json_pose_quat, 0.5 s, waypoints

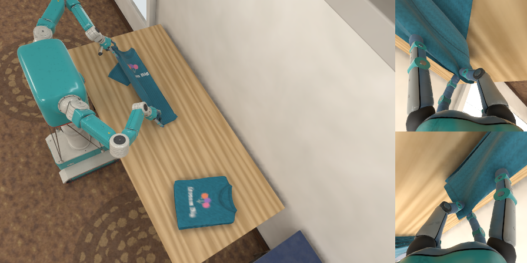R 473 -374 117, 54 1 -84, 84 0 54, 0, tips 0 -1 121, 79 0 121, 0 13 123, -75 0 122. L 444 240 118, 54 -1 -84, -84 0 -54, 1, tips 0 5 122, 84 0 118, 0 -10 123, -75 0 121. Base. Camera 9 -1159 1691, 36 32 -88, 85 -50 16
{"right": {"position": [0.473, -0.374, 0.117], "rotation": [0.195, 0.678, 0.679, 0.203], "gripper": 0.000, "thumb": [0.000, -0.001, 0.121], "index": [0.079, 0.000, 0.121], "middle": [0.000, 0.013, 0.123], "ring": [-0.075, 0.000, 0.122]}, "left": {"position": [0.444, 0.240, 0.118], "rotation": [0.196, -0.678, 0.679, -0.203], "gripper": 0.001, "thumb": [0.000, 0.005, 0.122], "index": [0.084, 0.000, 0.118], "middle": [0.000, -0.010, 0.123], "ring": [-0.075, 0.000, 0.121]}, "base": [0.000, 0.000, 0.000]}

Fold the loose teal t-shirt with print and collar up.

{"right": {"position": [0.449, -0.377, 0.102], "rotation": [0.171, 0.684, 0.686, 0.177], "thumb": [0.000, 0.023, 0.102], "index": [0.078, 0.000, 0.121], "middle": [0.000, -0.023, 0.093]}, "left": {"position": [0.418, 0.244, 0.103], "rotation": [0.170, -0.685, 0.686, -0.179], "gripper": 0.000, "thumb": [0.000, -0.019, 0.103], "index": [0.085, 0.000, 0.118], "middle": [0.000, 0.025, 0.092], "ring": [-0.075, 0.000, 0.122]}}
